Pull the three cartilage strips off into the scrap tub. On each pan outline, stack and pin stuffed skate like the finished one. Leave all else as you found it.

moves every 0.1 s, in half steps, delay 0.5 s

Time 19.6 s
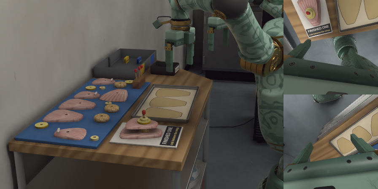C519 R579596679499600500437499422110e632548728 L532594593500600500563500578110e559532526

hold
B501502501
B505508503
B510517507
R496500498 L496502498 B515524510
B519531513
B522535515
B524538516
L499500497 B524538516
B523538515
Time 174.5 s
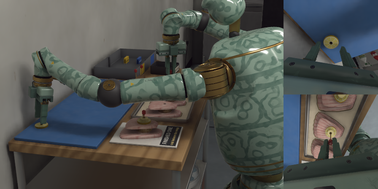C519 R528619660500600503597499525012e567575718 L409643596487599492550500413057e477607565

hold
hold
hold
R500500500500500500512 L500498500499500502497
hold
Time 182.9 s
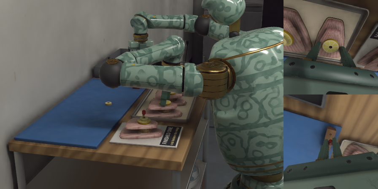C519 R498629724499600500597501525012e571580724 L521638629485599505474501403056e477594577

R509428491 L455476516497500496496
R526444477 L432494527498500495500
R547466460 L413508534499500493496
R570482445498500499500 L394514541499500493500e497552488
R586488430496498498500 L384516545499500493496e500552500
R598492420 L379518545497500492500e504544515
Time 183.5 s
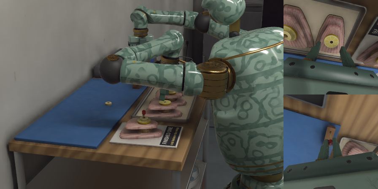C519 R499621724499600500597501525012e571576722 L519632630485599504474500403056e477590576

R601492417496500498500 L385516543497498492496e505522522
R598492420495500497500 L390516541498498495500e505514531
R586494430495500497500 L402514538500500496496
R564496448 L429510528
R544496463 L452506517500500500500
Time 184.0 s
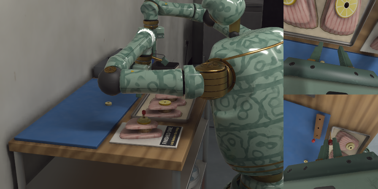C519 R512612712499600499597501525012e582570728 L494634640492600502474500403044e476600573

R523498480 L476502509
hold
R503500499498500499500
L503498499500500500500
L503498499
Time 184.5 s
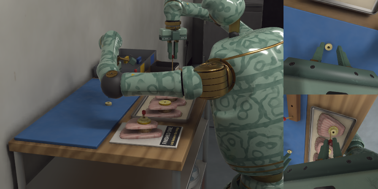C519 R534611694499600497597501525012e593572734 L468638649500600499474499403036e478604581

hold
R500502500
R498510499498500499500 L500504500
R497520501 L500508500
R496530503498500499500 L502514501502500501500
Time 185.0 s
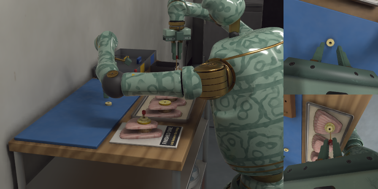C519 R537611691500600496597501525012e594572735 L465638650499600499475499403036e479605583

R497536501498500499500 L502518501
R498542499 L500522500
R501546498 L500524500
R503548499 L500522500
R503546499 L500516500
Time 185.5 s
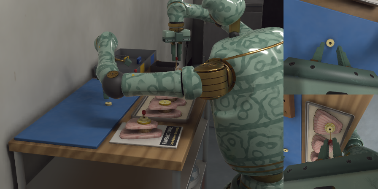C519 R536613691501600495597501525012e593574735 L465639650499600499475499403036e479605583

R500542500 L500512500
R500534500 L502506501
R501520498 L503502499
hold
hold
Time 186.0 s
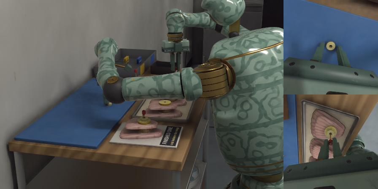C519 R536625692501600494597500525012e593580737 L465645651499600500475499403036e479610582

L500500500
R502498501500500500512 L500500500500500500497
hold
L501498498502500501497
hold
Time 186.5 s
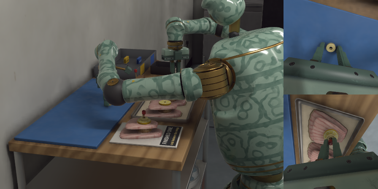C519 R536632692501600494597500525012e593585738 L465647651499600500474499403036e479612582

L501498498500500500497
hold
L502498501500500500497
hold
hold
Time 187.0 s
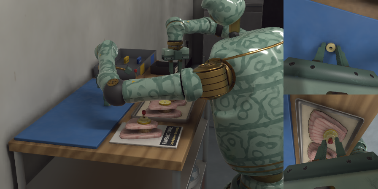C519 R536632692501600494597500525024e593585738 L465647651499600500474500403030e479612582

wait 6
R501478498 L503480499
R498458499 L508460497
R485448504 L527452489
R466452511502500501503 L552460478
R439466522 L577470468
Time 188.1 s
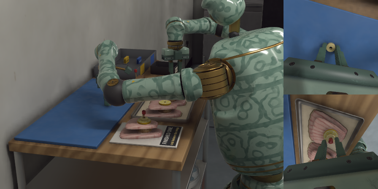C519 R536632692501600494597500525024e593585738 L465647651499600500474500403025e479612582

R416482529504500502500 L596476461498502499500e493476463
R395490535505500503500 L612478455e494472466
R382490539505500503500 L620478453e495466473
R385490538505500503500 L623476450e498462481
R397492535505500503500 L621476451
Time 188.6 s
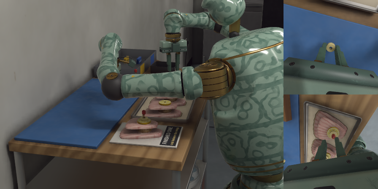C519 R532623693501600494597501525025e591579736 L470639649498600500475500403025e478605579

R425494529505500504500 L612478455
R451496519 L598484462
R475498510 L573486472
R492500503502500501500 L551490482
L527494490499500497500
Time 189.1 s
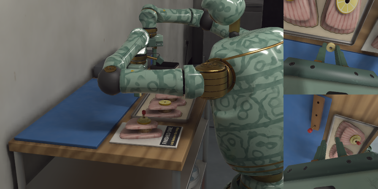C519 R505619703501600497597500525027e574574724 L498633638498600500474500403025e476597571

L511498496
hold
hold
R499510497 L500508500
R497524496 L500518500
